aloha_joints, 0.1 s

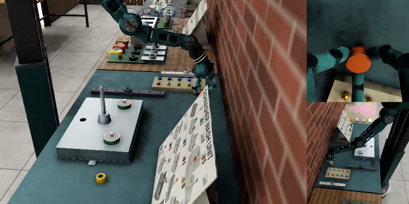R joints 10 32 45 -21 -40 -146, 588 -119 836, 0 0 -100, -85 53 0, 30, tips 0 -22 152, 20 12 152, -21 12 152. Torso joints 799. Base. Camera 26 -1292 1504, 24 84 -49, 96 -27 0
[0.180, 0.550, 0.784, -0.374, -0.705, -2.553, 0.20, 0.000, -0.022, 0.152, 0.020, 0.012, 0.152, -0.021, 0.012, 0.152, 0.799, 0.000, 0.000, 0.000]

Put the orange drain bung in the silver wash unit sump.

[0.181, 0.523, 0.887, -0.344, -0.774, -2.593, 0.10, 0.000, -0.007, 0.145, 0.001, 0.001, 0.142, -0.001, 0.001, 0.142, 0.799, 0.000, 0.000, 0.000]
